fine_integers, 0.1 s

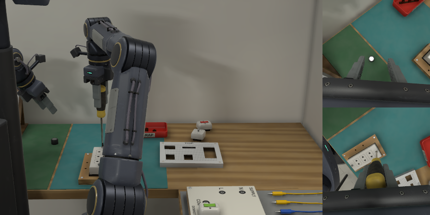R 465 24 204, 0 0 -100, 100 -9 0, 29. L 509 239 143, 49 -25 -84, -45 -89 0, 50. Base. Camera -839 -609 726, 89 30 -35, 32 -95 0
46500,2400,20413,-23111,-21209,18,2886,50861,23939,14296,28095,-6649,8378,5017,0,0,0

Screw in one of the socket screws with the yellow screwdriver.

46506,2425,20244,-24836,-19194,55,0,50891,23925,14286,28096,-6650,8374,5017,-1,-1,0
